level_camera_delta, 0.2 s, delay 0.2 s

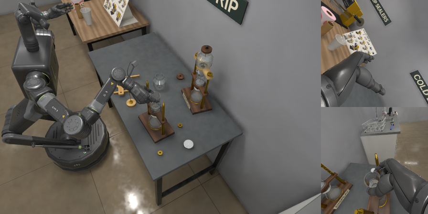R -28 858 723, 64 71 31, 43 0 -90, 35, tips 15 10 124, 15 77 125, 6 45 63, -10 43 56, -22 41 51. L -648 770 1456, 99 -12 -8, -9 -7 -99, 96, tips 15 12 123, 21 -106 124, 4 -106 125, -13 -107 122, -28 -104 102. Base. Camera 1138, 0 79 61, 100 0 0

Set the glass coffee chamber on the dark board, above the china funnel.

R500514501499500501485t502519498i502482497m500500500r500499500l500500500 L500500500 B500500500
